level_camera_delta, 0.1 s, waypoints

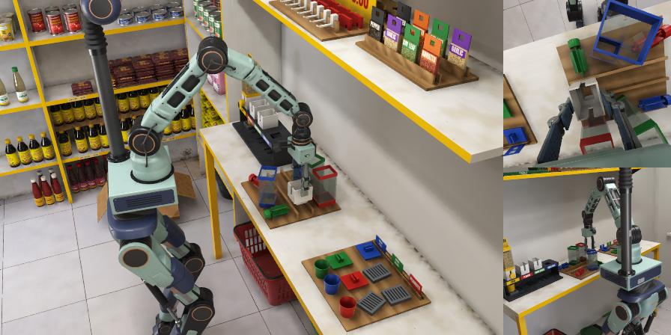R 137 1112 1536, 0 100 -1, -36 1 93, 57. Base. Camera 1226, -2 56 83, 100 3 0

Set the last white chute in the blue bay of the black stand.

R499478504500500500495 B500500500
